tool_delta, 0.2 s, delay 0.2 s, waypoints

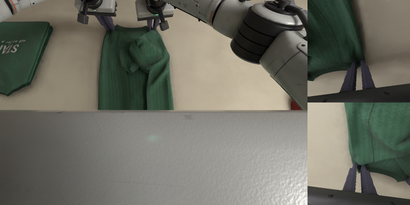R -7 465 573, -8 89 46, -99 0 -17, 12. L -193 464 572, 4 93 37, -100 0 9, 13. Base. Head 0 66. Camera 1304, 0 91 41, 100 0 0

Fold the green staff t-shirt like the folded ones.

R503501505500501500498 L502499505500501500497 B500500500 E500498
